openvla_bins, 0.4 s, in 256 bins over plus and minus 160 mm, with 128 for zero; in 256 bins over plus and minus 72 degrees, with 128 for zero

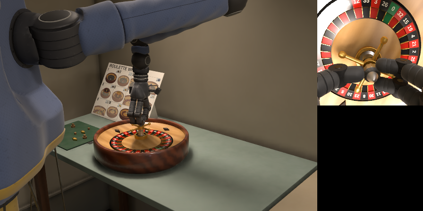R -74 74 1661, -1 98 22, -36 20 -91, 14, tips 0 -19 158, 15 17 160, -15 17 160. Base. Camera 716, -3 -95 -31

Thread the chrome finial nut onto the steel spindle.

128 128 128 130 201 151 0 128 128 128 128 128 128 128 128 128 128 128 128
